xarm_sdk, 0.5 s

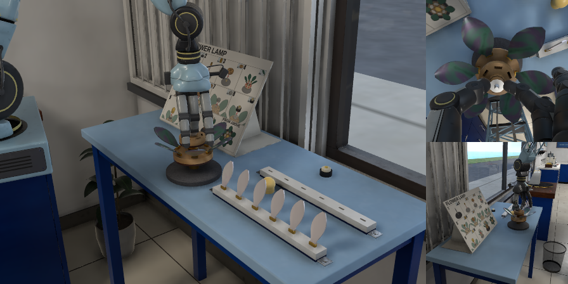R 546 0 146, 0 1 -100, -19 -98 0, 20, tips 0 -23 176, 30 100 175, 0 20 178, -30 94 176. Base. Camera 133 -1178 640, 34 85 -40, 92 -38 -3
arm.set_servo_cartesian([546.4, -0.2, 146.0, -179.7, 0.3, -10.9])
arm.set_gripper_position(112)
arm.move_thumb(0.0, -23.0, 176.1)
arm.move_index(30.3, 99.6, 174.6)
arm.move_middle(0.0, 20.4, 177.8)
arm.move_ring(-30.3, 94.0, 176.0)
base.move(0.0, 0.0, 0.0)

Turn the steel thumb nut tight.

arm.set_servo_cartesian([546.8, 1.0, 146.1, -180.1, 0.1, -44.1])
arm.set_gripper_position(29)
arm.move_thumb(0.0, -14.4, 173.3)
arm.move_index(30.3, 99.2, 174.9)
arm.move_middle(0.0, 7.1, 173.0)
arm.move_ring(-30.3, 94.1, 175.9)
base.move(0.1, 0.0, 0.0)
